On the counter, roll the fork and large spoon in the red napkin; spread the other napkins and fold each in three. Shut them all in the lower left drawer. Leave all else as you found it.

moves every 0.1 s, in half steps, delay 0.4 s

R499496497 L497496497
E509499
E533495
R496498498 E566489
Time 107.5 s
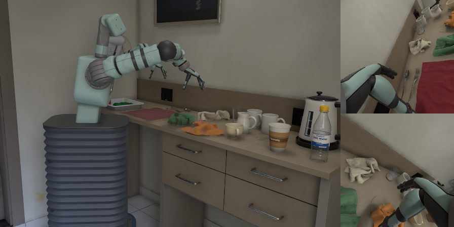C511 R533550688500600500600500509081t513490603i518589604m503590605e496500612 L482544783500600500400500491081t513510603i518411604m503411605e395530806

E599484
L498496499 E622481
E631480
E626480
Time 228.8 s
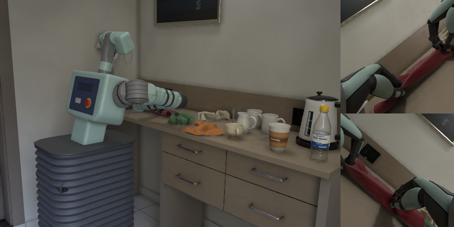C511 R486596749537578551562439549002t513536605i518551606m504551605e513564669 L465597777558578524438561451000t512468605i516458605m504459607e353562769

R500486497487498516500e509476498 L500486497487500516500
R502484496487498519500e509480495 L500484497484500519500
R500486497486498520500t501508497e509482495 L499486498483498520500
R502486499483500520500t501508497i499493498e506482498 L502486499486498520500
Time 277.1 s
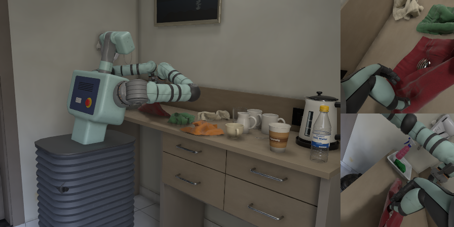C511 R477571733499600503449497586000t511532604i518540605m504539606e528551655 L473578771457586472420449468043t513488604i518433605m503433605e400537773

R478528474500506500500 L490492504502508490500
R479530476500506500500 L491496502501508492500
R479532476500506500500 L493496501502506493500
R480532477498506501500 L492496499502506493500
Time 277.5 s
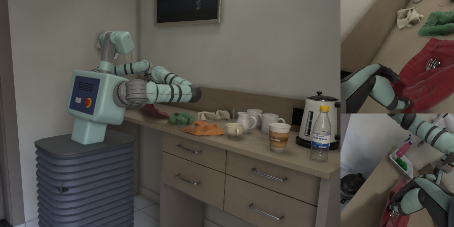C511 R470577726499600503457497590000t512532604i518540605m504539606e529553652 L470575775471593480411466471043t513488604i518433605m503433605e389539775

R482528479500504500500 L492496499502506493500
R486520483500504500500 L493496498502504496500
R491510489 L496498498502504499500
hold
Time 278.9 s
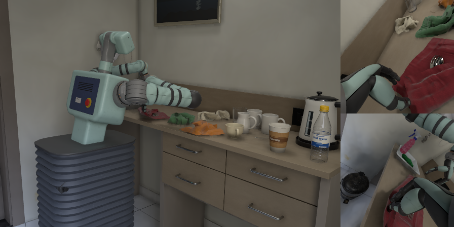C511 R464588719499600502463497593000t512532604i518540605m504539606e529559650 L468575776477596484406474478041t513487604i518434605m503434605e383541775

L508508493502532493500t500499500i500502500m500501500
L508508493501534492500t500492499i500507499m500503500
L506508492501534492500t499504501i500498501m500500501
L506508492501532492500
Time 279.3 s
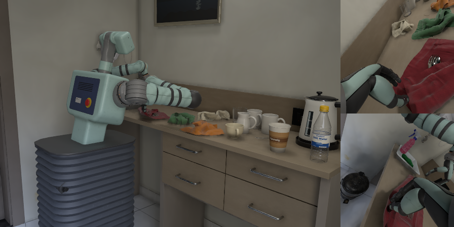C511 R464588719499600502463497593000t512532604i518540605m504539606e529559650 L469577775478597487403477491031t513482604i518439605m504438605e384544776

L508506493502532490500
L508506493503534492500i500498500
L508508493502534493500
L508508493501534492500
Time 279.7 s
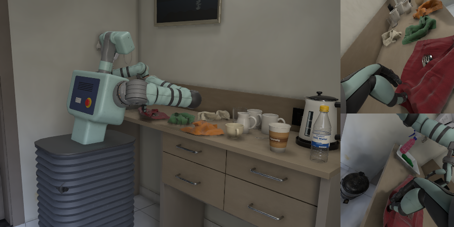C511 R464588719499600502463497593000t512532604i518540605m504539606e529559650 L471579775481598493403482513022t513477604i518444605m504440605e385547776

L508508493501534492500
L506508492502534493500
L506508492502532493500
L506512492501532492500
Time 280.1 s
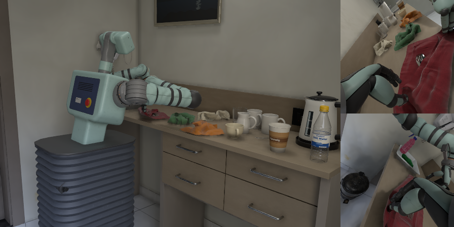C511 R464588719499600502463497593000t512532604i518540605m504539606e529559650 L473581774486599498408488538028t512481605i518440605m504440605e388551775

L506518492499534493500
L508524491498534494500
L506528489498532494500
L505530490499528496500
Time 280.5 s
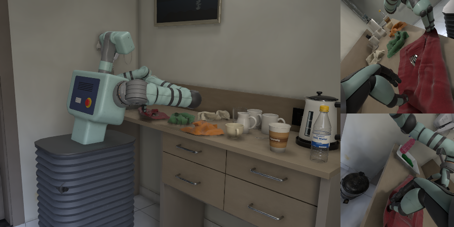C511 R464588719499600502463497593000t512532604i518540605m504539606e529559650 L474584773492600502421493560029t512481605i518440605m504440605e391555775

L503530492497524497500
L502528493499514498500
L502524496
L499516498
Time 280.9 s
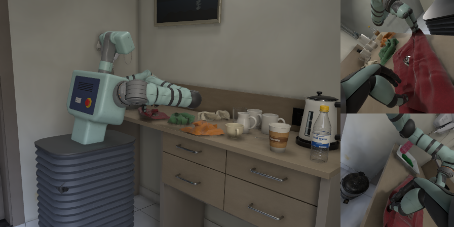C511 R464588719499600502463497593000t512532604i518540605m504539606e529559650 L476591771499600501441498580029t512481605i518440605m504440605e397561773

L499508498
hold
hold
hold
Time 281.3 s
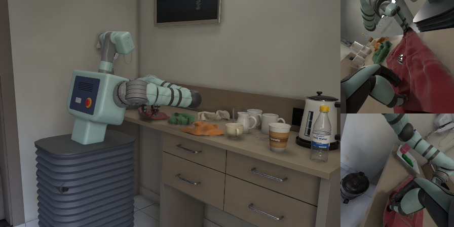C511 R464588719499600502463497593000t512532604i518540605m504539606e529559650 L477597771500600500448500585029t512481605i518440605m504440605e399564772

Lt500494500i500505500m500505500
hold
Lm500505500
Lt500495500i500505500m500505500
Lt500496500i500505500m500505500
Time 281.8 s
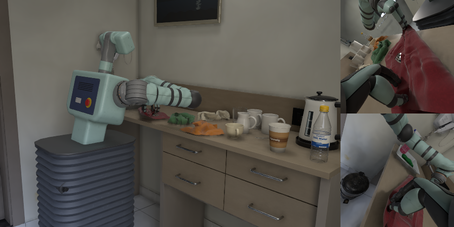C511 R464588719499600502463497593000t512532604i518540605m504539606e529559650 L477598771500600500448500585028t512481605i518440605m504440605e399565772

Lt500496500i500505500m500505500
Lt500495500i500505500m500506500
Lt500495500i500505500m500506500
Lt500495500i500505500m500506500
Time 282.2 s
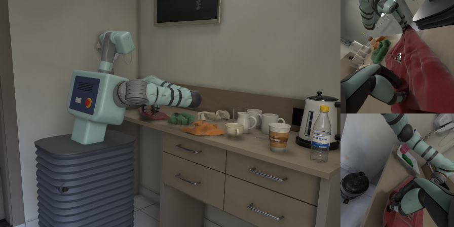C511 R464588719499600502463497593000t512532604i518540605m504539606e529559650 L477598771500600500448500585016t512474605i518446605m504446605e399565772

Lt500495500i500505500m500506500
Lt500495500i500506500m500506500
Lt500495500i500506499m500506499
Lt500493499i500507498m500506499
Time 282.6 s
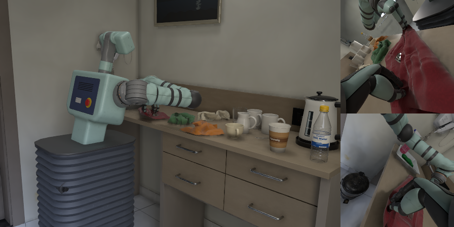C511 R464588719499600502463497593000t512532604i518540605m504539606e529559650 L477598771500600500448500585004t513469605i518452605m504453606e399565772

Li500503499m500503499
Lt501484495i499509497m500506497
Lt502474488i498516493m501509494
Lt504468484i497520490m501512493
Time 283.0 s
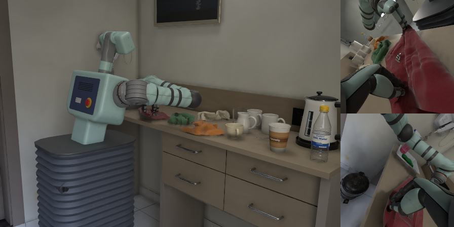C511 R464588719499600502463497593000t512532604i518540605m504539606e529559650 L477598771500600500448500585000t513468606i518456606m503457606e399565772

Li497521490
hold
Li497520490
hold
hold
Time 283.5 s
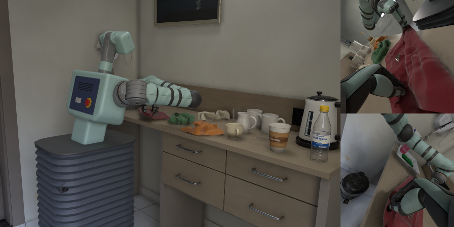C511 R464588719499600502463497593000t512532604i518540605m504539606e529559650 L477598771500600500448500585000t513467606i518457606m504459606e399565772

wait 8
L497492497
L496486498
L496478498
L493470498
L490468498500496500500t504473486
